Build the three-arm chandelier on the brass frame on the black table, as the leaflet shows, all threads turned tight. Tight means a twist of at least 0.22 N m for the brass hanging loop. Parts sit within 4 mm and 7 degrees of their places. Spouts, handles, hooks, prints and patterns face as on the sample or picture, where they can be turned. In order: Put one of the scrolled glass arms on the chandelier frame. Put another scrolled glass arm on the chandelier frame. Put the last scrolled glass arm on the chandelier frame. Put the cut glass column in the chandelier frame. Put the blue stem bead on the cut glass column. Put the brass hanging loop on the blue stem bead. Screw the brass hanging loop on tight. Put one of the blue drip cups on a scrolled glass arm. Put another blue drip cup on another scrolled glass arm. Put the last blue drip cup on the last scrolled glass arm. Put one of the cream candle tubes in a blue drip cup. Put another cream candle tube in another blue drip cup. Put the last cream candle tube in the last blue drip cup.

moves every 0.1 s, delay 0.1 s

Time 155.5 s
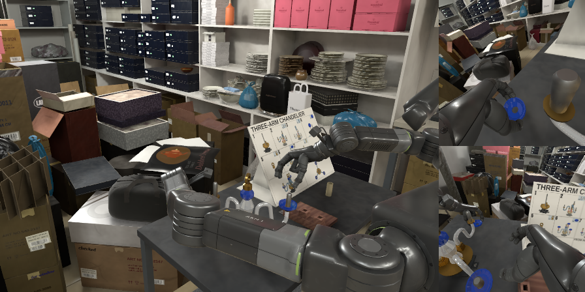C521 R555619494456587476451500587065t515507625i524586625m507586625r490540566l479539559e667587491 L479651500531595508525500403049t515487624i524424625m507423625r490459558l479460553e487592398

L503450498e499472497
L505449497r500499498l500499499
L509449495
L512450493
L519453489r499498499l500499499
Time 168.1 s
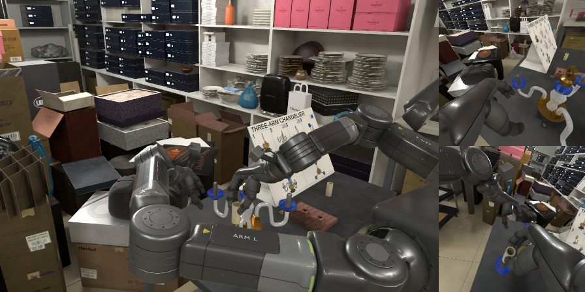C521 R511608433468594487450495586015t515532624i524562625m506562625r490543556l478542551e602564467 L485620464550587503507500400065t515493625i524413626m507414626r490460566l478461560e476581362

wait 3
R501499500499500500500
hold
R502501500
R502503500
R502505500
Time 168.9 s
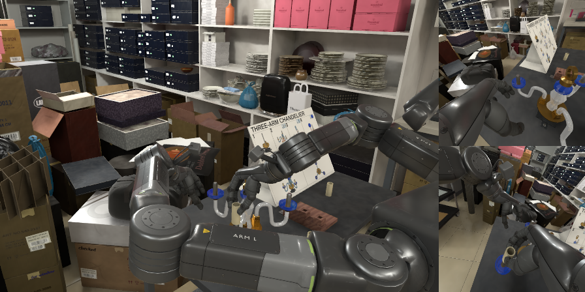C521 R511609433468594486450496586015t515532624i524562625m506562625r490543556l478542551e602565468 L485620464550587503507500400065t515493625i524413626m507414626r490460566l478461560e476581362

R501510500
R501516500
R502519500e496509500
R502518500e497507500
R502514500e498505500
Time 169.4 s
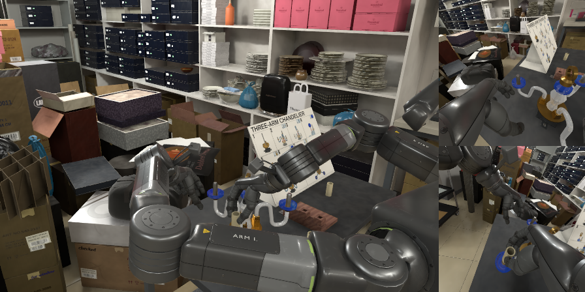C521 R511617434468594486450496586015t515532624i524562625m506562625r490543556l478542551e601568469 L485620464550587503507500400065t515493625i524413626m507414626r490460566l478461560e476581362

R502510500
R502504501t500510497i498494498
hold
hold
R501499501
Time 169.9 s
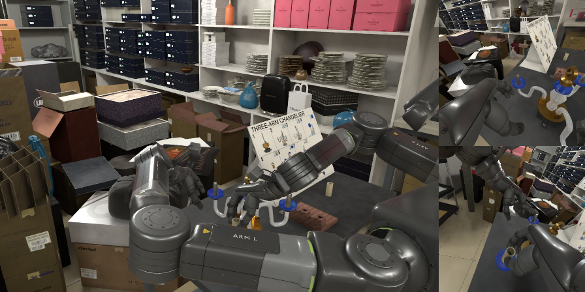C521 R511620434468594486450496586015t515532624i523562625m506562625r490543556l478542551e601570469 L485620464550587503507500400065t515493625i524413626m507414626r490460566l478461560e476581362

Rt500508498i500495499m500497499
Rt500503500i500499500m500499500
R502500500t500499500i500501500m500501500
Ri499502500m500502500
Rt500499500i500502500m500502500
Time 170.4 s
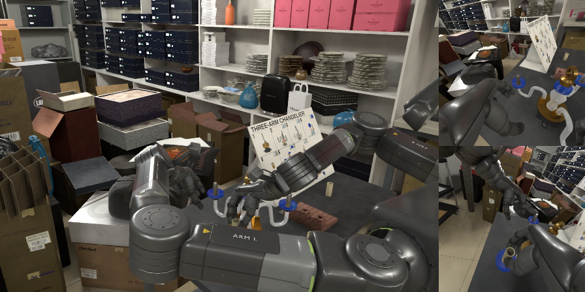C521 R511621434468594486450496586019t515529625i523563625m506563625r490543556l478542551e601570469 L485620464550587503507500400065t515493625i524413626m507414626r490460566l478461560e476581362

Rt500498500i500503500m500503500
Rt500494500i500505500m500506500r500499501l500499501
Rt500493499i500506500m500506500r500499502l500500503
Rt500495499r500498506l501498505
Rt500498500r500499504l500499503
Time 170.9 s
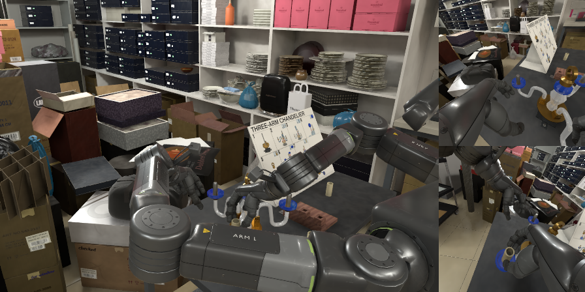C521 R511621434468594486450496587032t515523624i523570625m506570625r490542559l478541554e601570469 L485620464550587503506500400065t515493625i524413626m507414626r490460566l478461560e476581362

Rm500501500l501498505
R502497500r500498503
R504490501r500498503
R509483503r500499503l500500502
R519483508500498500500l500500501
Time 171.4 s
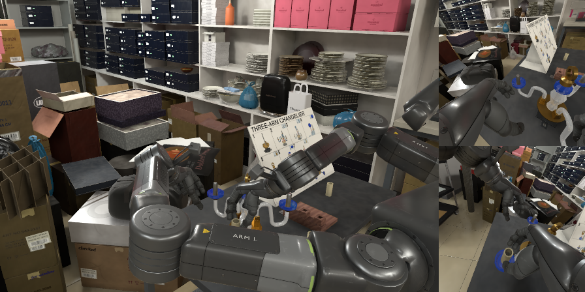C521 R513617435468594486450496586033t515522624i523571625m506571625r490539564l479539559e603568470 L485620464550587503507500400065t515493625i524413626m507414626r490460566l478461560e476581362

R529487514499496500500
R538493521498493501500r500501501e542500528
R544496525498489501500t500497500i500503500m500503500e553504531
R547498526498488501500i500504500r500501501e559510530
R548499526498487501500e563512525
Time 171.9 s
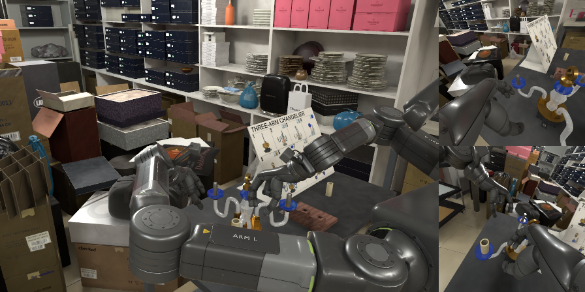C521 R532613446469593479438497579038t515521624i523573625m506573625r490540566l479539560e626569484 L485619464550587503507500400065t515493625i524413626m507414626r490460566l478461560e476581362

R548501526497487501500e567514520
R547499526497487501500e568513513
R547500526497487501500
R546501526498487501500
R545508525498488500500
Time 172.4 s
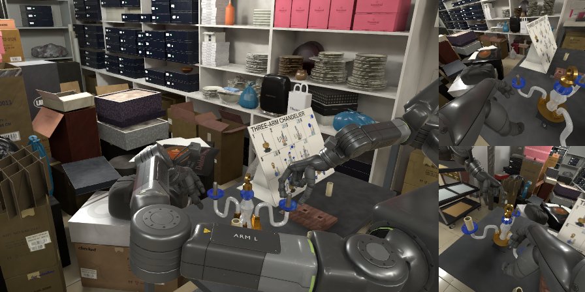C521 R559615460474591468420499560040t515520624i523575625m506574625r490540566l479539560e662577490 L485619464550587503507500400065t515493625i524413626m507414626r490460566l478461560e476581361

R541517523498489500500
R534529519498492500500
R526539514499494500500e532521492
R518541509499496500500
R511536506
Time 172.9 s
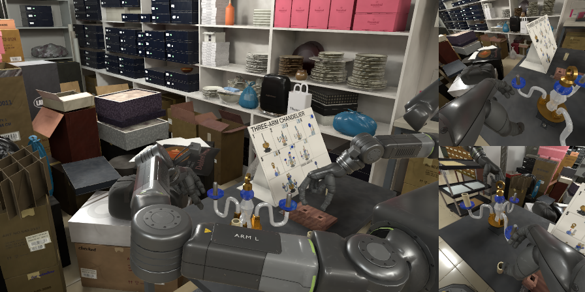C521 R573632468478590462414500550040t515520624i523575625m506574625r490540566l479539560e683588487 L485620464550587503507500400065t515493625i524413626m507414626r490460566l478461560e476581362

R506526503
R504517501
R502507500
hold
hold
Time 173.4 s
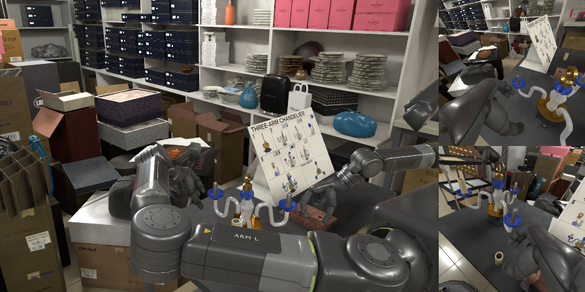C521 R574638469478590462414500550040t515520624i523575625m506574625r490540566l479539560e685593486 L485619464550587503507500400065t515493625i524413626m507414626r490460566l478461560e476581362

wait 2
R499506496500499500500
R497513493
R496518492
R496519491
R496517491
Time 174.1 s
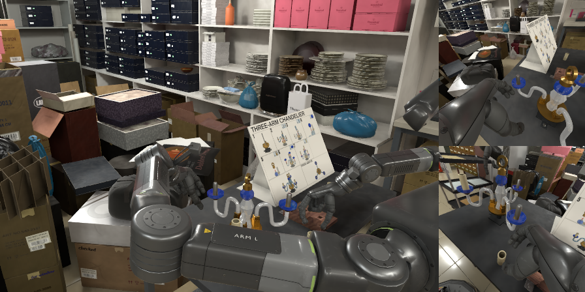C521 R572644467479590462413500550040t515520624i523575625m506574625r490540566l479539560e682596487 L485620464550587503507500400065t515493625i524413626m507414626r490460566l478461560e476581362

R497514493t500504500i500498500m500498500
R498509495t500506500i500495500m500496500
R500506497m500496500
R500503498t500505500i500495500m500496500
R501502498t500504500i500496500m500496500
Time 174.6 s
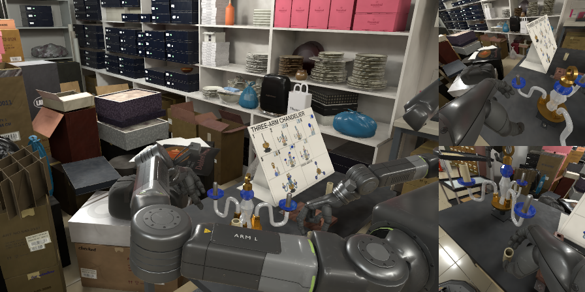C521 R571650464478590462413500550030t515525624i523570625m506570625r490540566l479539560e680600487 L485620464550587503507500400065t515493625i524413626m507414626r490460566l478461560e476581362

R501500499t500504500i500496500m500496500e499498500
Rt500504500i500495500m500496500e499496500
Rt500504500i500495500m500496500
Rt500504500i500495500m500496500
Rt500499500i501500500m500496500
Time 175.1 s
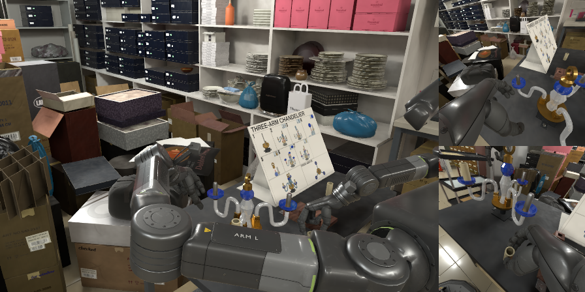C521 R571651464478590462413500550018t515530625i524564626m506564625r490540566l479539560e680599487 L485619464550587503507500400065t515493625i524413626m507414626r490460566l478461560e476581362

Ri500501500m500496501
Rt500502499i500498499m501500500
Rt500508498i499496499m500500499r500500499l500500499
Rt500510498i499495499m500499498r500500497l501500497
Rt501507499
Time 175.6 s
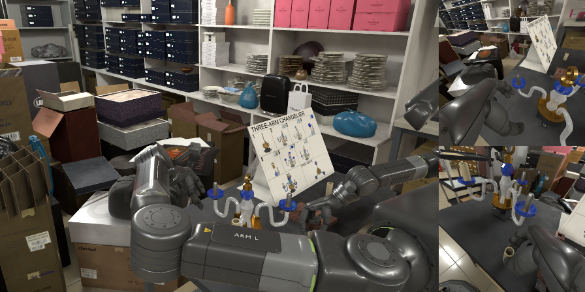C521 R571651464478590462413500550017t515531624i524563625m506562625r490540565l479539559e680599487 L485620464550587503507500400065t515493625i524413626m507414626r490460566l478461560e476581362

Rt501507499m500497499r500500497l501500497
Rt502508498i500495499m500496499r500500497l500500498
R501498499l500500498
R501489499500502500500r500500497l500501498
R500477500500505500500i499494498l501501498
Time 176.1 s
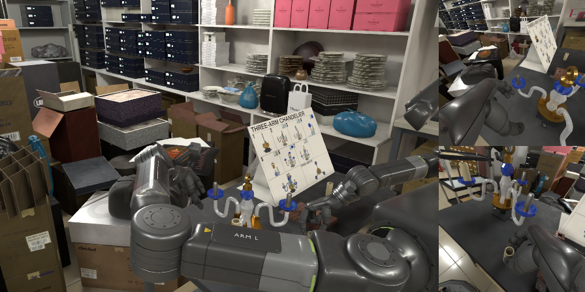C521 R571650464478590462413500550016t515532624i524563626m506562625r490540561l479539555e680599487 L485620464550587503507500400065t515493625i524413626m507414626r490460566l478461560e476581362

R499465500500510500500t501509497r500501497l500501498
R498458500500515500500l500501498
R497454500500518500500t501510497
R495452501500519500500t501511497i499494498m500495498r499501498l500501499e486475506
R493452501500519500500l500501499e479471506
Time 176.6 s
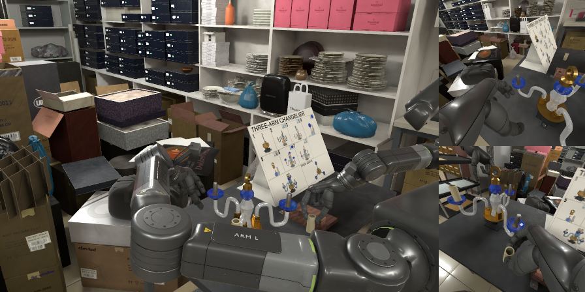C521 R569631464470590468428500569016t515532624i524562625m506562625r490541557l479541552e676590489 L485619464550587503507500400065t515493625i524413626m507414626r490460566l478461560e476581362

R491452502500520500500r499501499e474469505
R487452504500520500500t502511497m499495498r500502499e468467503
R482454506500519500500
R472459509500516500500
R464468513500513500500
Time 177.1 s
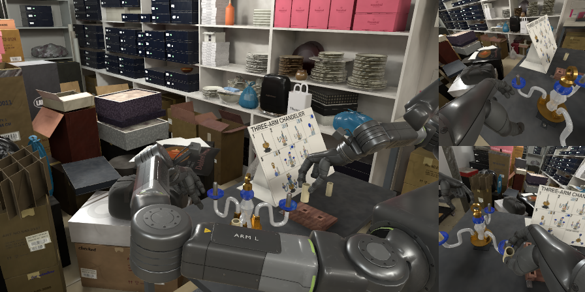C521 R561606467461590480456500590015t515532624i524562625m506561625r490543556l478542551e659573490 L485619464550587503507500400065t515493625i524413626m507414626r490460566l478461560e476581362

R456481517501508500500
R451493519
R449500520500501501500e458500495
R449501520500501501500e459500493
R450501520e459502491
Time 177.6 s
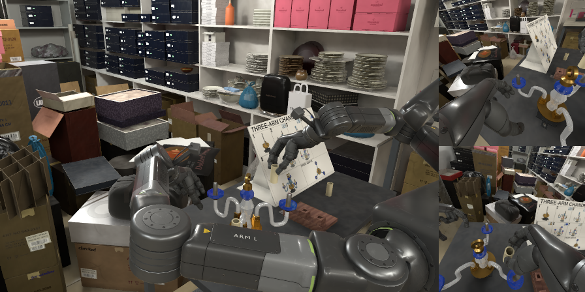C521 R536600477459590484466501594015t515532624i524562625m506561625r490543556l478542551e636570487 L485620464550587503507500400065t515493625i524413626m507414626r490460566l478461560e476581362

R450502520e456504488
R449502520
R450504520501501501500
R454508519501503501500
R459512516501505501500
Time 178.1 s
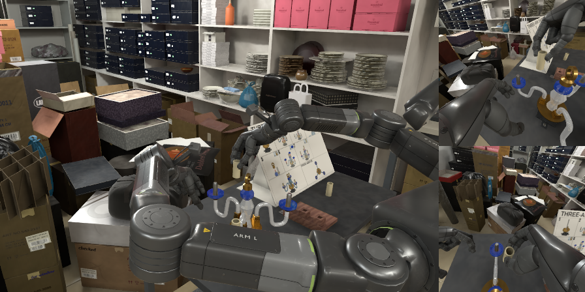C521 R507602488459590485468501595015t515532624i524562625m506561625r490543556l478542551e613573479 L485620464550587503507500400065t515493625i524413626m507414626r490460566l478461560e476580361

R471513511501506501500
R484512507501505501500
R495507504501503501500
R500503502
hold
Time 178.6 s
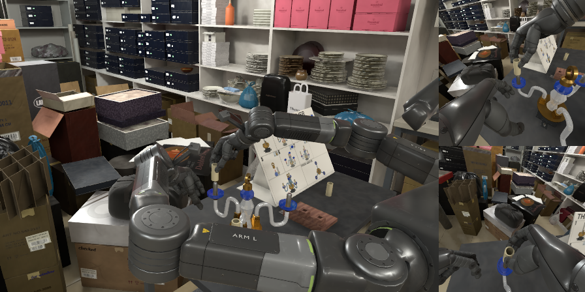C521 R498607491458590489474500597015t515532624i524562625m506561625r490543556l478542551e604576473 L485620464550587503507500400065t515493625i524413626m507414626r490460566l478461560e476580361

hold
hold
R501499500500500499500
R501500500499500498500i498493498
R501502500499500498500
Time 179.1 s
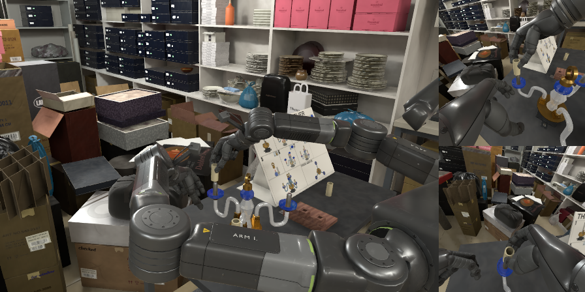C521 R497608492459590489474500597015t515532624i524562625m506561625r490543556l478542551e603576472 L485620464550587503507500400065t515493625i524413626m507414626r490460566l478461560e476580361

R502504499
R502505500
R502505500
R502510499e498502500
R502516499
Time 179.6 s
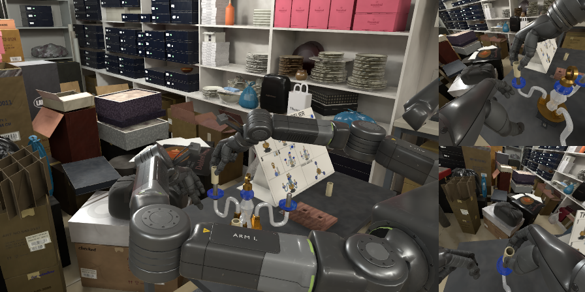C521 R497610491460591488474501597015t515532624i523562625m506561625r490543556l478542551e603577473 L485620464550587503507500400065t515493625i524413626m507414626r490460566l478461560e476580361

R502519499
R502519499
R502514499
R502509499
R502504499
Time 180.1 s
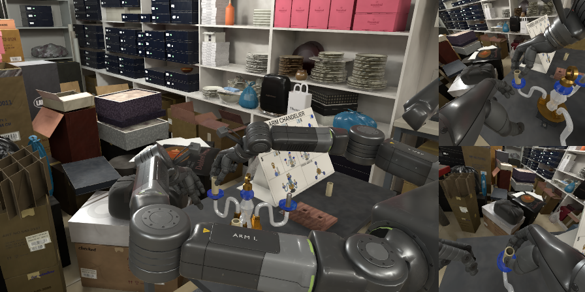C521 R498620491460591488474501597015t515532624i523562625m506561625r490543556l478542551e604581474 L485620464550587503507500400065t515493625i524413626m507414626r490460566l478461560e476580361

R503500499
hold
R502498499
hold
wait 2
R501499499t501508498i499494498m500497498
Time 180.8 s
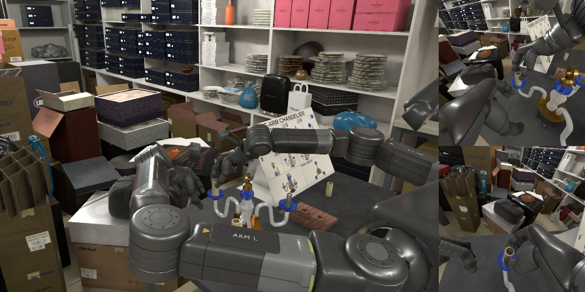C521 R498621491460591488474501597015t515532624i523562625m506561625r490543556l478542551e604581474 L485620464550587503507500400065t515493625i524413626m507414626r490460566l478461560e476580361

R501500500t500503500i500498500m500499500
R502500500t500499500i500501500m500501500
Rt500499500i500502500m500502500
Rt500498500i500502500m500502500
Rt500498500i500502500m500503500
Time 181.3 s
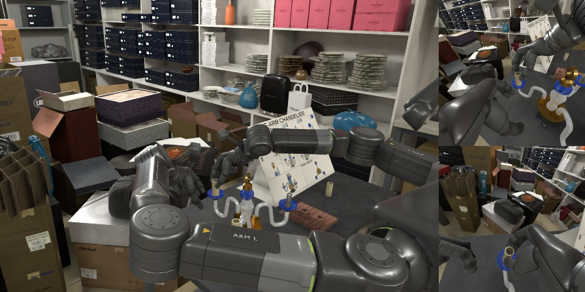C521 R498621491460591488474501597020t515529624i524565626m506563625r490543556l478542551e604582474 L485620464550587503507500400065t515493625i524413626m507414626r490460566l478461560e476580361

Rt500495500i500505500m500506500r500499501l500499501
Rt500494500i500506500m500507500r500499502l500500503
Rt500495500r500498506l501498505
Rr500499504l500499503
R502497499r500499507l501498505
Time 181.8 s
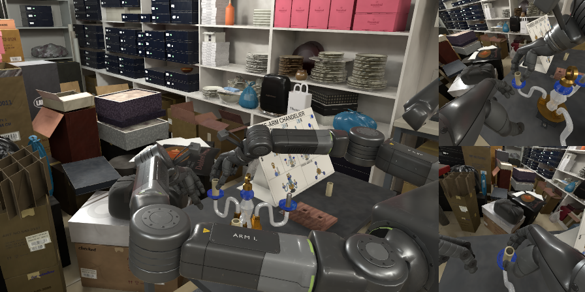C521 R498621491460591488474501597033t515523624i524571626m506571625r490541561l478540555e604582474 L485620464550587503507500400065t515493625i524413626m507414626r490460566l478461560e476580361

R505489500t500499500r500499505
R511482503r500499503
R524485508500502500500r500500502l500500501
R536493513500504500500r500500501l500500501e530493518
R546499518500506501500
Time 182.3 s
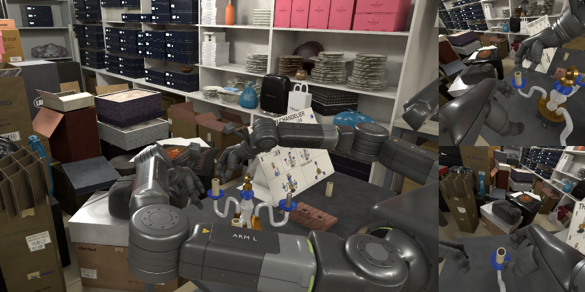C521 R506616494459591489477501597033t515523624i524571626m506571625r490540566l479539559e612579479 L485620464550587503507500400065t515493625i524413626m507414626r490460566l478461560e476581361

R551503520500508501500t500497500i500502500m500503500
R553506521500510501500i500503500
R553507520500510501500e542502515
R553507520500510501500e545503513
R553507520500511501500e543504510
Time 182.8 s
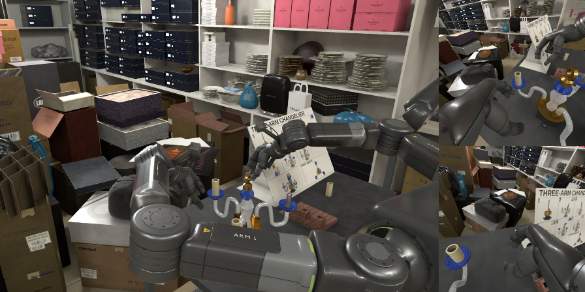C521 R533619506456590497494500600039t515520624i524574626m506574625r490540566l479539560e636580489 L485619464550587503507500400065t515493625i524413626m507414626r490460566l478461560e476581361

R553509521499511501500e541505507
R552508521500511501500e543506505
R552509520500511501500e542505502
R552509520500511501500
R552507520500510501500
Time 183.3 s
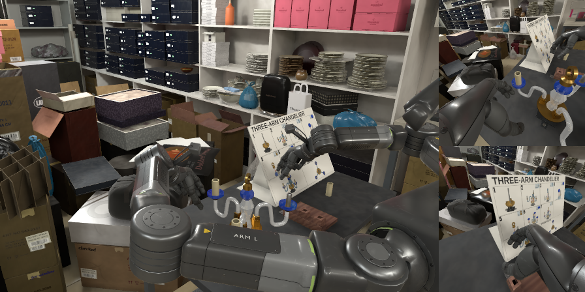C521 R560624517454588506514501599039t515520624i524574626m506574625r490540566l479539560e659582491 L485619464550587503507500400065t515493625i524413626m507414626r490460566l478461560e476580361

R552509520500510501500
R552508521501511501500e538506494
R552509521501511501500e537504492
R552508520501511501500e538505489
R551508520500511501500e535505488
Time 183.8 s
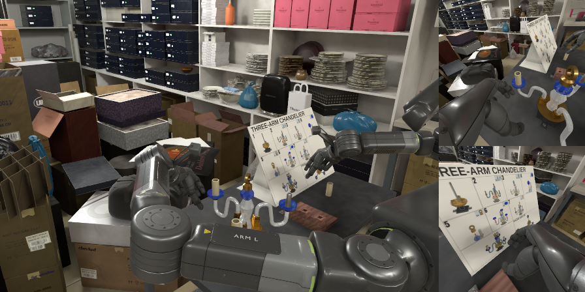C521 R590629530454587517535500594039t515520624i524574626m506574625r490540566l479539560e680586488 L485619464550587503507500400065t515493625i524413626m507414626r490460566l478461560e476581361

R552510520500511501500e535506486
R550513520501510501500e531507486
R546512519501508501500
R542516516500507501500
R531514512501505500500
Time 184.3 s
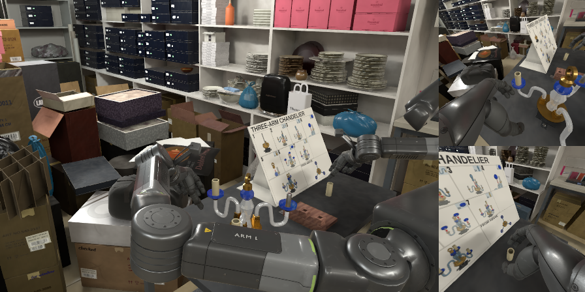C521 R612636540455586524548501588039t515520624i524574626m506574625r490540566l479539560e696590480 L486620464550587503507500400065t515493625i524413626m507414626r490460566l478461560e476581362

R520511507
R509506503500501500500
hold
hold
hold
hold
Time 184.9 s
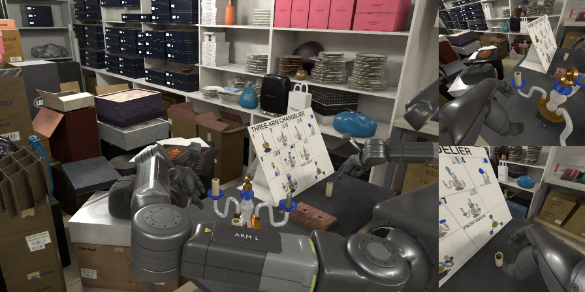C521 R617639542456586525550500586039t515520624i524574626m506574625r490540566l479539560e699591478 L486619464550587503507500400065t515493625i524413626m507414626r490460566l478461560e476581362

hold
hold
R499498499
hold
R500499499
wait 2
R498505501
R494512503
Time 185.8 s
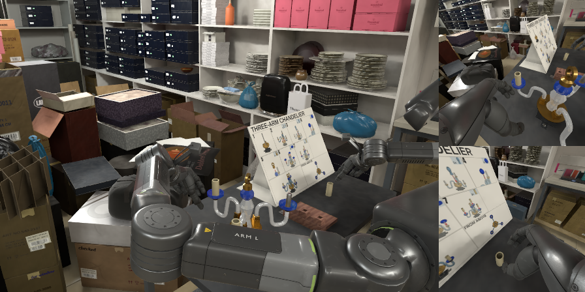C521 R617640542456586525550500586039t515520624i524574626m506574625r490540566l479539560e699591479 L486619464550587503507500400065t515493625i524413626m507414626r490460566l478461560e476581362

R491517504
R491518505
R492516505501500500500e490503506
R493513504t500504500i500496500m500498500
R495508502t500506500i500494500m500496500
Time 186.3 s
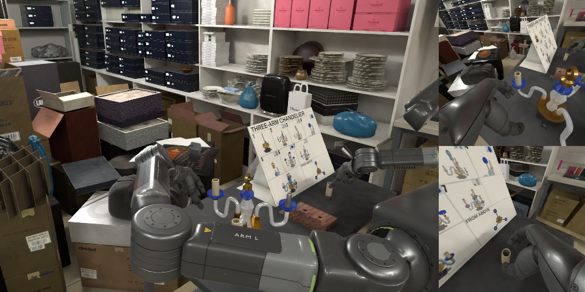C521 R612649545456586526550500586038t515521624i524573626m506573625r490540566l479539560e693594482 L486620464550587503507500400065t515493625i524413626m507414626r490460566l478461560e476581362

R497506501i500494500m500496500
Rt500505500i500494500m500495500
R499501500t500504500i500494500m500496500
Rt500504500i500494500m500496500
Rt500504500i500494500m500496500
